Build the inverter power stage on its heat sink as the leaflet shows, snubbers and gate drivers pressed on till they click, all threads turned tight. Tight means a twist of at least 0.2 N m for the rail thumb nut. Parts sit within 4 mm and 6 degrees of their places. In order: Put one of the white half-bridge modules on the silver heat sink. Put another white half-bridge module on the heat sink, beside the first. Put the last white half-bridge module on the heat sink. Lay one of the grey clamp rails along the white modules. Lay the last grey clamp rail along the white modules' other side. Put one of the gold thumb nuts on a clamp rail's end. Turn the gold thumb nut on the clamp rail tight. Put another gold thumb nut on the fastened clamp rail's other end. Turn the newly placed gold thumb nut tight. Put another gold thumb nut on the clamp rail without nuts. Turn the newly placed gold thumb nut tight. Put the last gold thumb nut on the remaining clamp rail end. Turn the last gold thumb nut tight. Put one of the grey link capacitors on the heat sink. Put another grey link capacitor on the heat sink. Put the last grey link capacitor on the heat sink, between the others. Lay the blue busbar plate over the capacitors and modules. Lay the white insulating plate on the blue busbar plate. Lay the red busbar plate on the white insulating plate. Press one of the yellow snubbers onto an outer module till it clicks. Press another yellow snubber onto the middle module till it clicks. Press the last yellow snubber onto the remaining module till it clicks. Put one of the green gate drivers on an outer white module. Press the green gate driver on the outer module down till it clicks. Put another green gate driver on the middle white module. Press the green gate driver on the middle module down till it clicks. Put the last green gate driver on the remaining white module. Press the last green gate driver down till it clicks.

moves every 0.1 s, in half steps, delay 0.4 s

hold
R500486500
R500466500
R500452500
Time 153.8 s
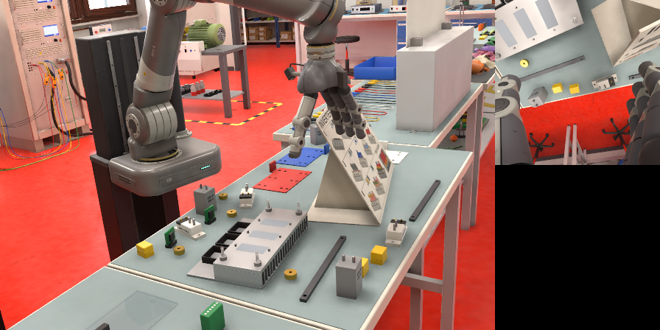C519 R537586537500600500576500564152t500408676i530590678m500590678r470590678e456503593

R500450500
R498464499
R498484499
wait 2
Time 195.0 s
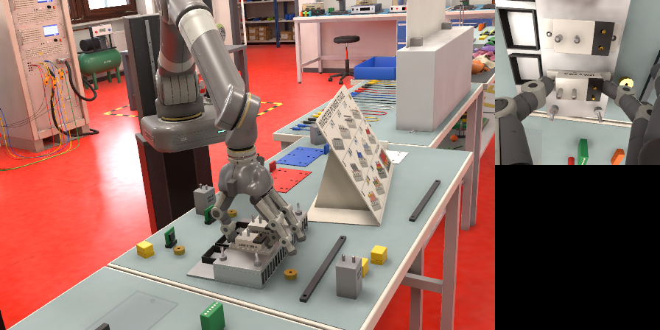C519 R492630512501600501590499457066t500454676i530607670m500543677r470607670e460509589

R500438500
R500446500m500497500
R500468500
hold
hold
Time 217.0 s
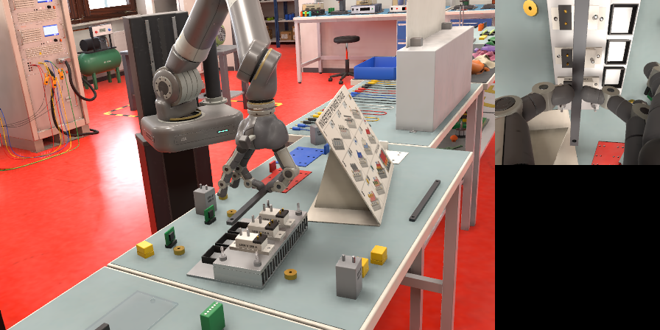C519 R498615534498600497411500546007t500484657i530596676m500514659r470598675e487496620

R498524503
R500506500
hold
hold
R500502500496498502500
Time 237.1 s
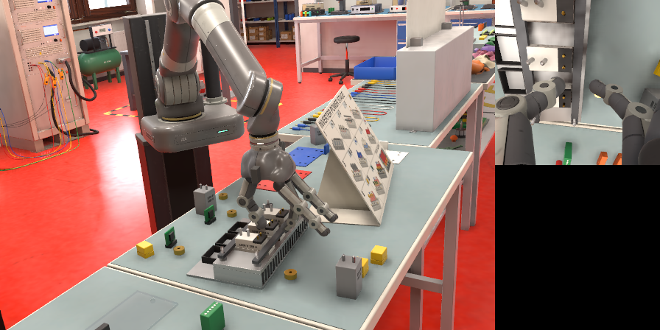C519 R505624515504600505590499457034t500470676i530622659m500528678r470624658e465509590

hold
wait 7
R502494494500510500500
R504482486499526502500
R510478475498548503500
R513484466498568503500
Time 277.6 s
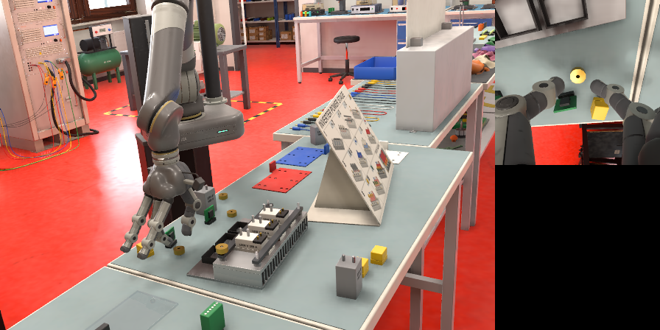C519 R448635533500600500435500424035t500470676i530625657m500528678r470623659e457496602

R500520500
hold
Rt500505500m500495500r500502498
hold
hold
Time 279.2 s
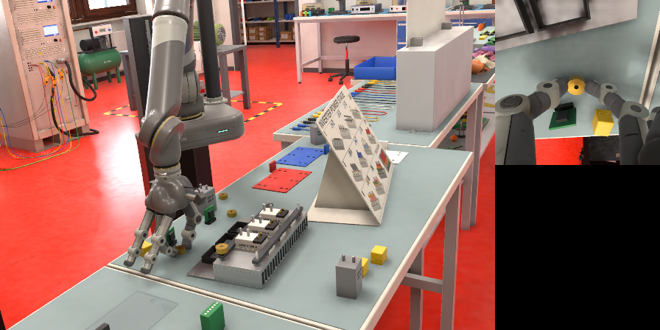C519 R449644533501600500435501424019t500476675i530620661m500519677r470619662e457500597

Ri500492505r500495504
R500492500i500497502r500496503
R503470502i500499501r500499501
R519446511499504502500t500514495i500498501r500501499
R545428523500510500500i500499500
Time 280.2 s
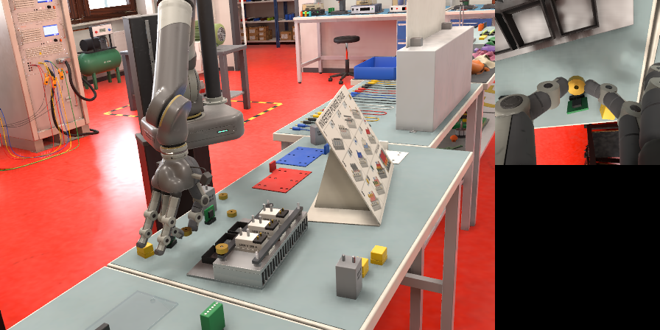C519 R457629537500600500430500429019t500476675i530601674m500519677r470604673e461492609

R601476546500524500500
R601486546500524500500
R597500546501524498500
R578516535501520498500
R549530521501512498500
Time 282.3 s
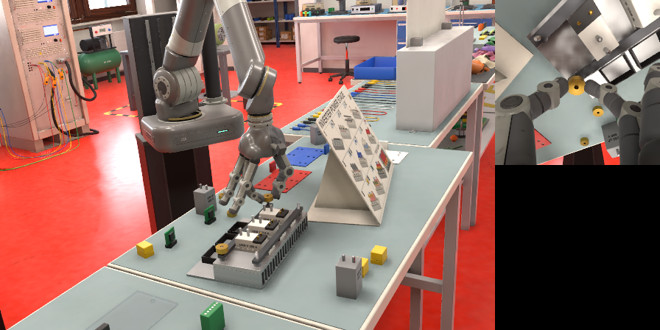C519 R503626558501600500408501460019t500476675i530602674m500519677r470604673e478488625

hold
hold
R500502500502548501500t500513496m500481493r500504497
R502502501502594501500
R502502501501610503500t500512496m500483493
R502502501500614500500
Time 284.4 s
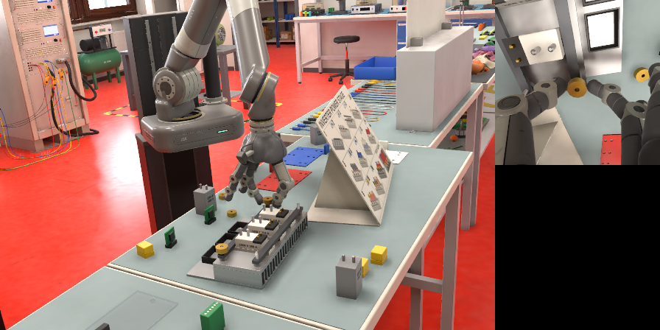C519 R503629559500600500410500543030t500472675i530604673m500525678r470602674e486491628

R500500500500566500500t500503499i500500501m500493498r500502498
R502500501500606500500t500509497i500495504m500485495r500498502
R502500501500614500500t500515495i500493506m500478491r500493506
R500500500500616500500i500492506m500478491r500492506
R500498500500616500500t500514495i500492506m500478491r500492506e533512520
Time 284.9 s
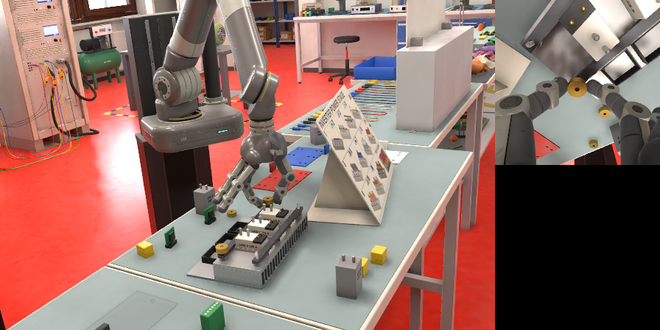C519 R503629559500600500401500484024t500474676i530624657m500522678r470623659e482490626

R500498500500614500500i500492506r500492506
R501500498500606500500t500511496m500482493
R501498498499566502500t500504499i500501499m500493498r500499500
R501498498499514502500t500499500i500505496m500501500r500504497
R500500500500456500500t500498500m500501500
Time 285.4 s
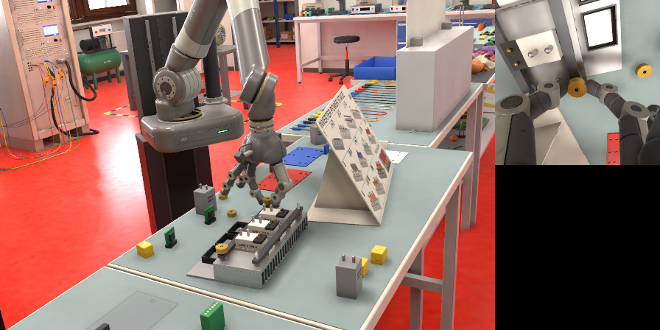C519 R503629559500600500441500581020t500477675i530614665m500520677r470614666e492494631

R500500500500408500500t500496500m500502500
R498500499500390500500m500502500
R500500500500388500500m500502499
R500500500500388500500t500499500
R500500500501388498500t500502501i500509493m500497501r500509492
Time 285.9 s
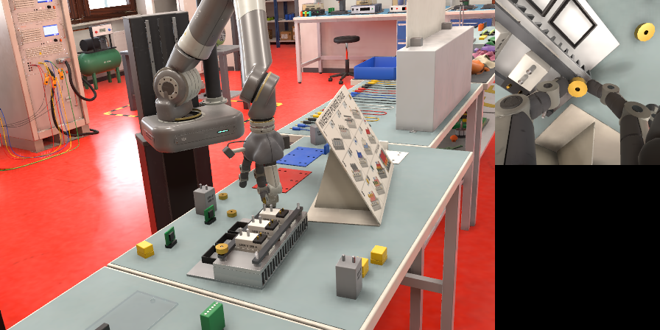C519 R503629559500600500455500589024t500475675i530615664m500522678r470615665e492494631

R500498500501388498500t500504501m500497501
R500498500500400500500
R500500500500476500500t500501500i500501499m500497499
R500500500500566500500t500505497i500496503m500490496r500497503
R500500500500608500500t500510496i500493506m500482493r500493506
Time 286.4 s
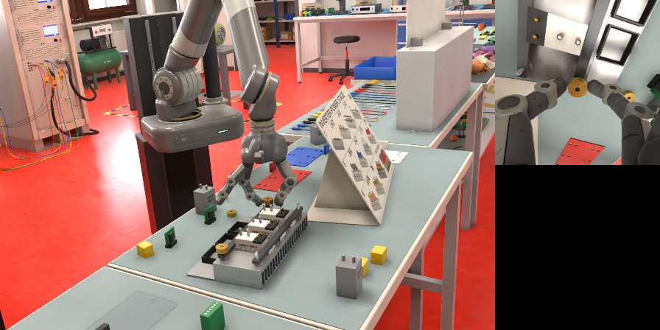C519 R503629559500600500400500501027t500473676i530621660m500523678r470619662e482490626

R500500500500614500500t500512496i500492506m500482493r500493506
R500498500500614500500t500512495i500492506m500481492r500492506
R500498500500614500500t500514495i500492506m500479492r500492506
R500498500500614500500i500492505r500492506
R500498500500608500500t500511496m500482493e534514521
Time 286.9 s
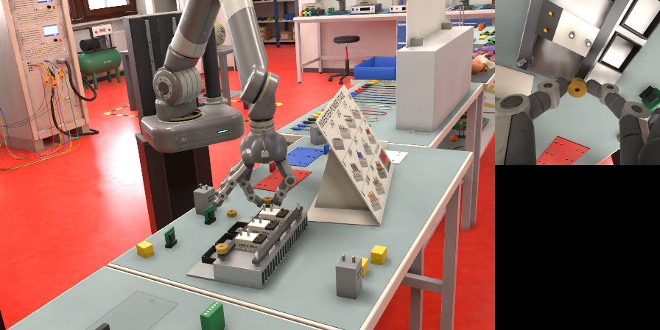C519 R503629559500600500404500527020t500476675i530619661m500520677r470619661e486492628

R500498500500566500500t500504499i500501499m500493498r500501499
R500498500499514502500t500499500i500506496m500501500r500505496
R500498500500456500500t500498500m500502500
R500500500500410500500t500497500i500503498m500502500
R498500499500390500500t500497500m500502500
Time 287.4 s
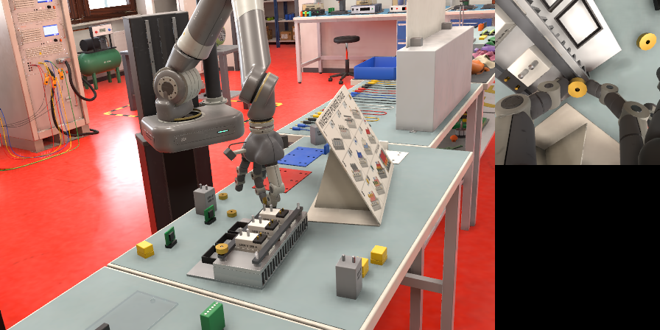C519 R503629559500600500475500597020t500477675i530608669m500520677r470609669e495495633

R500500500500386500500
R500500500500388500500
R500500500500388500500t500503500i500511492m500497500r500510492
R500498500501388498500t500504500
R500498500501400498500
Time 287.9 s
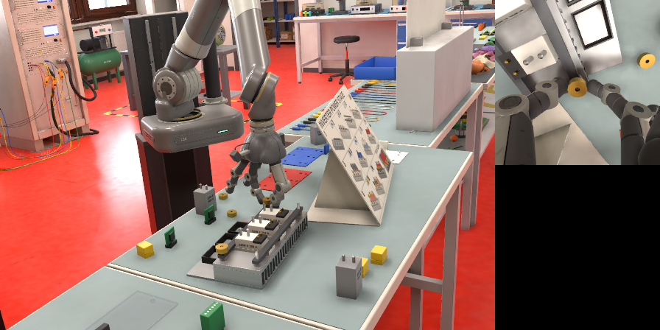C519 R503629559500600500421500561027t500473675i530614665m500524678r470615665e487492629

R500500500500476500500t500502499i500501499m500495498r500501499
R499500502500566500500t500507497i500496503m500487495r500495504
R502500501500608500500t500513495i500493506m500479491r500493506
R500500500500616500500i500492506r500492506
R500498500500614500500t500513496i500492506m500479492r500492506
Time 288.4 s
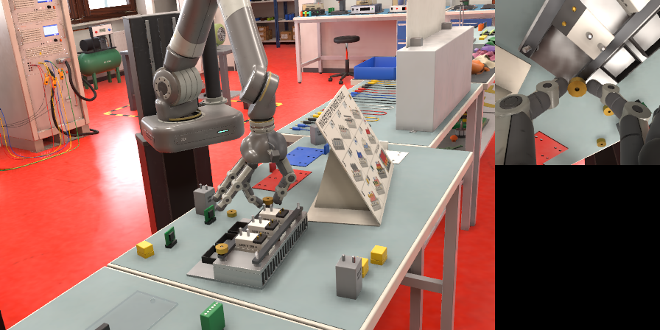C519 R503629559500600500405500470023t500475676i530624657m500522678r470624658e480490625

R500498500500614500500i500492506r500492506
R500500500500614500500i500492505r500492505
R501498498499606502500t500510497m500483494
R500498500499566502500t500504499i500501499m500493498r500501499
R500500500500514500500t500499500i500506496m500500499r500506496
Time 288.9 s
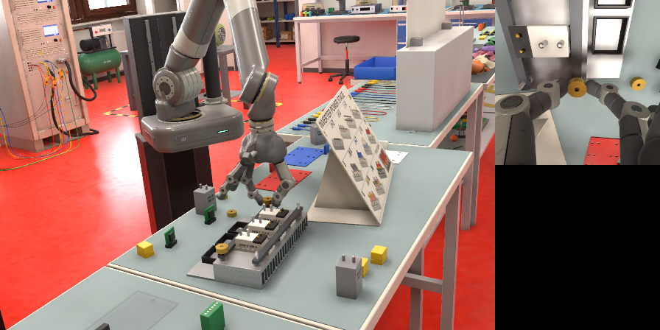C519 R503629559500600500425500566019t500477675i530614665m500520677r470614666e490493630

R500500500500456500500t500498500m500501500
R500500500500410500500t500497500m500502500r500503498
R498500499500390500500t500497500m500502500
R498500499500386500500
R500500500500388500500
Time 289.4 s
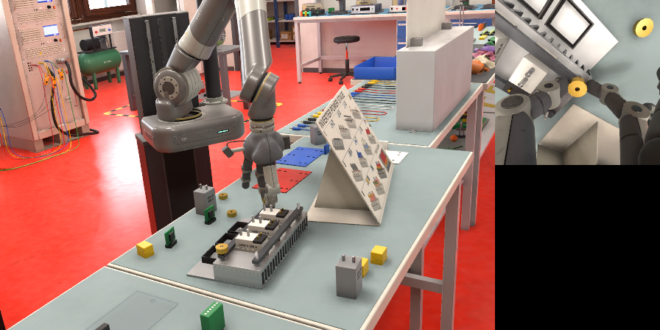C519 R503629559500600500471500596022t500476675i530612667m500522677r470611667e494495633

R502498501500390500500t500502500i500511491m500498500r500512491
R500498500500388500500t500504500m500497500
R500500500501394498500i500509493m500501500
R500500500501432498500t500501500i500503498m500496499r500502498
R500500500500476500500t500506498i500494505m500488496r500497503
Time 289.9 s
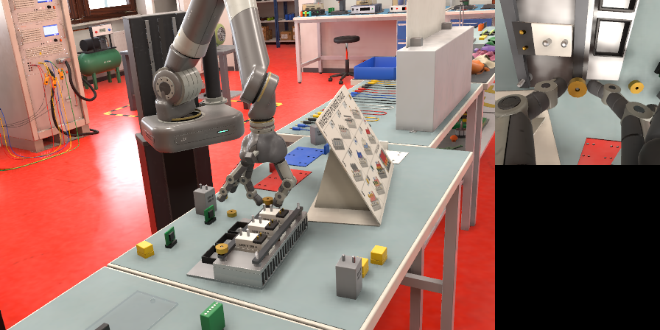C519 R503629559500600500403500522027t500473675i530614665m500524678r470614666e484491627

Rt500512495i500492507m500479492r500493506
Rt500513495i500493506m500480492r500493506
R500498500500506500500t500514495i500492506m500479492r500492506
R500498500500546500500i500492506r500492506
R500498500500590500500i500492505r500492506
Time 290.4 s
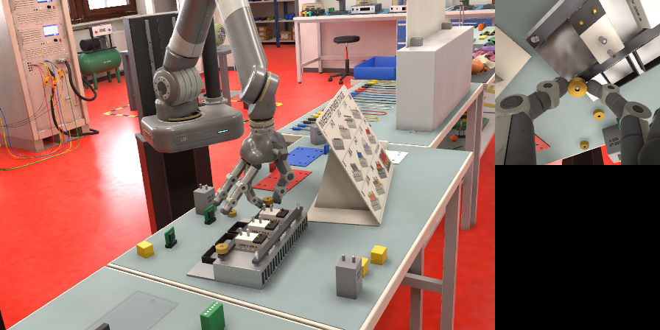C519 R503629559500600500409500459021t500476675i530621660m500520677r470623659e480490624

R500498500500610500500i500492505r500492505e524504514
R500498500500614500500i500493504r500494504
R500498500500614500500i500493504
R500498500500614500500i500494503r500496502
R500500500500614500500i500494503r500497502
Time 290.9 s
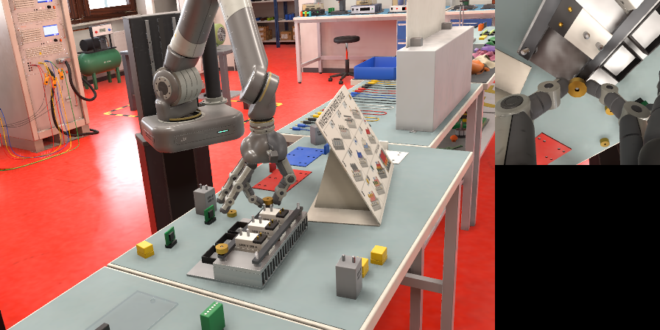C519 R503629559500600500400500505019t500477675i530609669m500520677r470611668e484491626

R500498500500606500500t500510497i500497502m500483494r500499501
R500498500498564499500t500504499i500501500m500493498r500501499
R500500500498514499500t500499500i500503498m500501500r500501499
R500500500500456500500t500498500m500502500r500502499
R500500500499410502500t500497500m500503500
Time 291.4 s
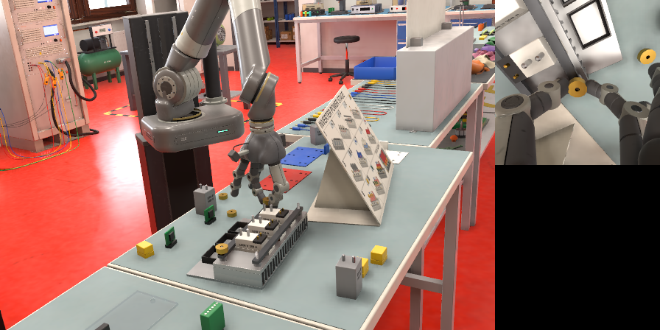C519 R503629559500600501460500592019t500477675i530600674m500520677r470604673e494495632

R500500500499390502500t500497500
R500500500500386500500
R500500500500388500500i500506497m500502500r500504497
R498498499500388500500t500502500i500523484m500497500r500518486
R500498500500388500500t500501500i500520485
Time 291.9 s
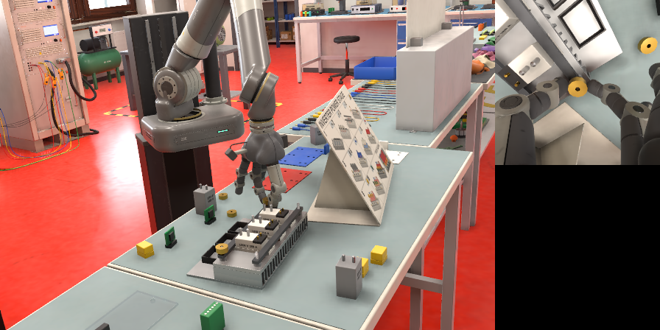C519 R503629559500600500437500577026t500474675i530602673m500524678r470607671e489492630

R500500500500400500500t500506498i500509493m500490497r500511491
R500500500501476498500t500501500i500505496m500500501r500506495
R500500500501566498500t500504499i500501500m500493498r500501499
R502500501500608500500t500510497i500493505m500484494r500495504
R502500501500614500500t500513496m500478491r500493506
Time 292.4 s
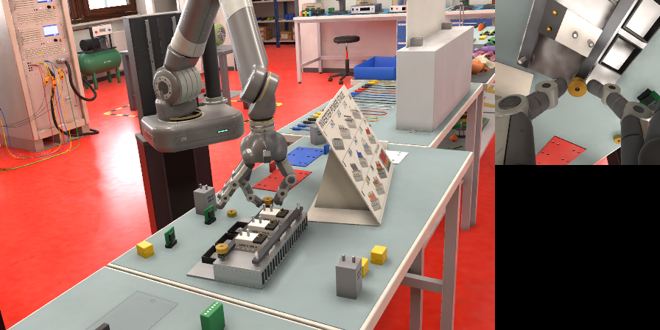C519 R503629559500600499402500480025t500474675i530621660m500522678r470621660e480490625

R500500500500614500500t500512496i500491507r500492506
R500498500500614500500t500513496i500496503m500478491r500492506
R500498500500612500500i500498501r500492506
R500498500500608500500t500510496m500482493
R500498500500568500500t500504499i500502499m500493498r500500499
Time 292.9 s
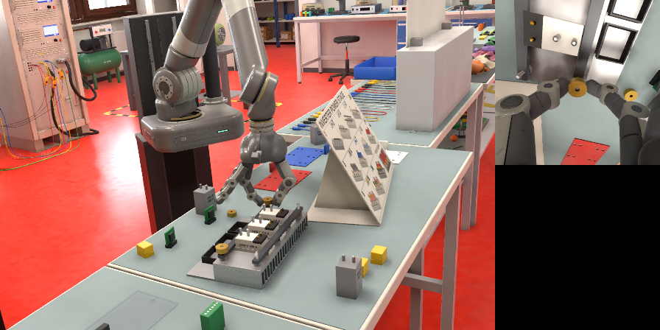C519 R503629559500600500412501548020t500477675i530612667m500520677r470618663e488492629

R501498498500514500500t500499500m500501500r500504497
R500500500500454500500t500498500m500502500r500505496
R500500500500408500500t500497500m500502500e460482478
R498500499500390500500t500497500m500502500
R498498499500388500500t500497500
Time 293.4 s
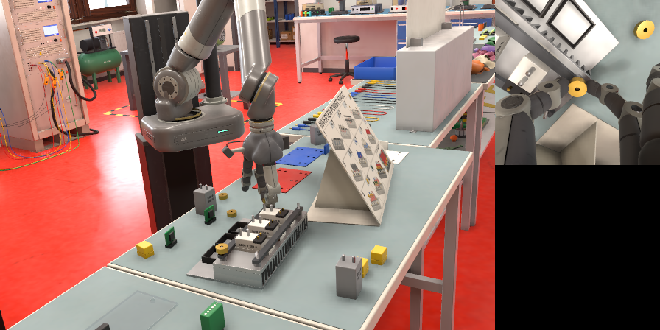C519 R503629559500600500478500598021t500477675i530605672m500521678r470610668e496495633

R502500501500388500500i500503498m500502500r500501499
R502500501500388500500t500502501i500517486m500497500r500510492
R500500500500390500500t500504500m500496500
R500500500500400500500t500504500
R500500500500476500500t500501500i500507494m500497499
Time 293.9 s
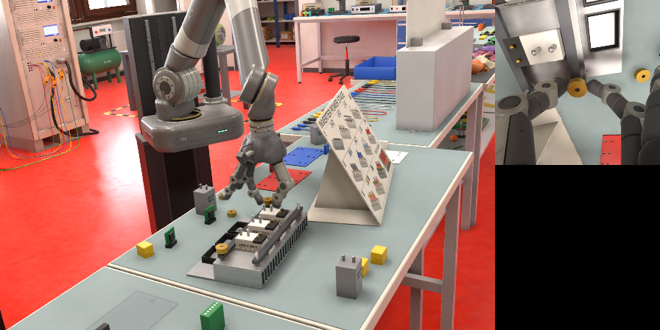C519 R503629559500600500409500542028t500473675i530608670m500524678r470614665e485491627

R500498500500566500500t500505498i500503497m500490496r500497503
R500500500500608500500t500511496i500498501m500482493r500493506
R500500500500616500500t500513495i500494505m500479491
R500498500500614500500i500494505r500492506
R500498500500614500500t500514495i500495503m500479491r500492506
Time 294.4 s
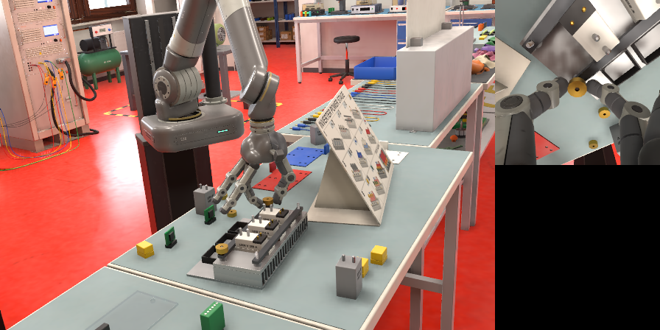C519 R503629559500600500401500483023t500475676i530621661m500521678r470624658e482490625

R500498500500614500500i500496503r500492506
R500498500500606500500t500511497m500483494
R500498500500566500500t500504499i500501500m500493498r500501499
R501498498500514500500t500499500i500502499m500501500r500505496
R500498500500454500500t500498500m500502500
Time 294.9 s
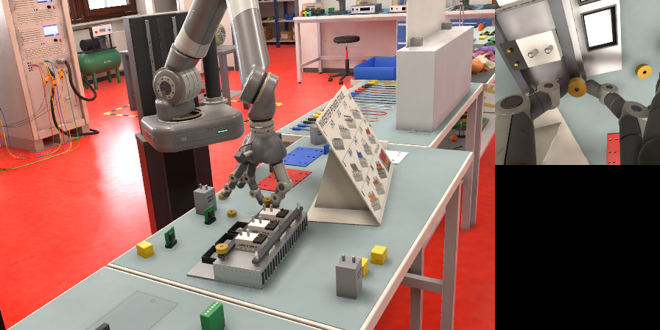C519 R503629559500600500442500581019t500477675i530610669m500520677r470613667e492494631

R500500500500408500500t500496500m500502500
R498500499498390499500
R500500500498388499500m500501499
R500500500500388500500
R500500500500388500500t500502500i500513489m500498500r500510492
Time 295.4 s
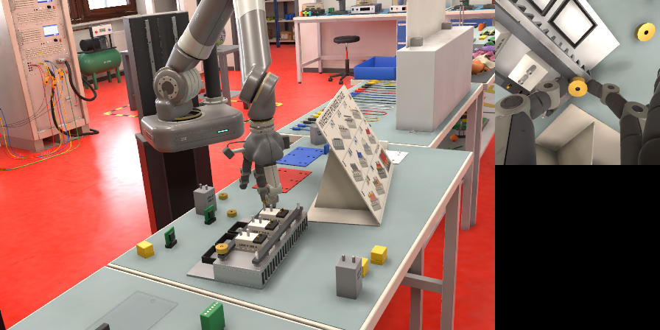C519 R503629559500600500454500589024t500475675i530611668m500523678r470614666e492494631

R500498500500388500500t500504500m500497501
R499498502500400500500m500502501
R500500500500478500500t500502500i500503497m500497499r500502498
R500500500500566500500t500506498i500496504m500488496r500498502
R500500500500606500500t500512495i500493506m500480492r500493506e524506514
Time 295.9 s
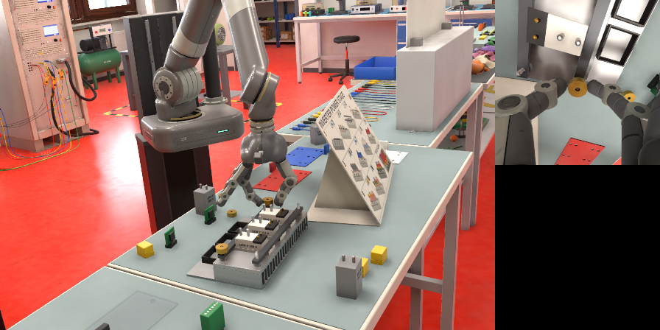C519 R503629559500600500400500500027t500473675i530618662m500523677r470620661e482490625

R500500500500614500500t500514495i500493506m500479492r500493506
R500500500500614500500t500514495i500490508m500479492r500492506
R500498500500614500500i500494505r500492506
R500498500500614500500i500495503r500492506
R500500500500608500500t500511497i500498501m500483494
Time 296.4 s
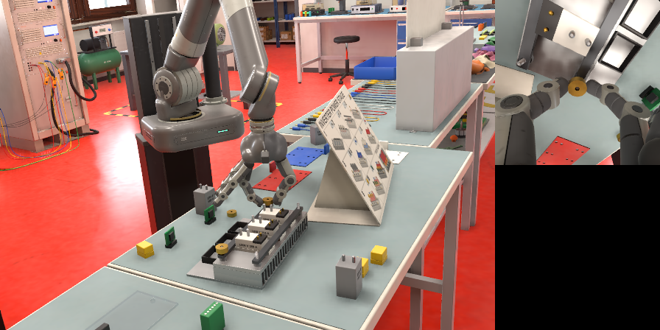C519 R503629559500600500404500527020t500477675i530619662m500520677r470620661e485491627

R500498500500566500500t500504499i500502499m500493498r500501499
R500498500500514500500t500499500i500502499m500501500r500505496
R500500500500456500500t500498500i500502499m500502500r500505496
R500500500500408500500t500497500m500503500
R498500499500390500500
